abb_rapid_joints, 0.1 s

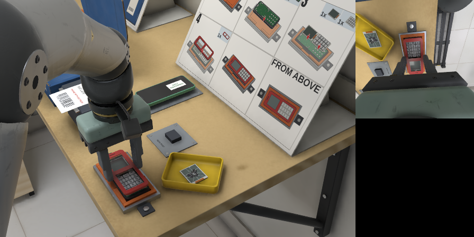R joints -28 29 24 98 -13 56 -33, 404 375 39, 0 0 -100, -100 1 0, 45. Torso joints 364. Camera 213 -173 571, 39 69 -61, 85 -52 -5
MoveAbsJ [-27.8,28.5,23.8,98.0,-13.3,56.3,-33.1], vmax, fine, tool0;
g_MoveTo 45.5;
Set_torso [363.7];

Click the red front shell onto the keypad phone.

MoveAbsJ [-27.8,28.7,23.7,98.2,-13.4,55.9,-33.0], vmax, fine, tool0;
g_MoveTo 31.8;
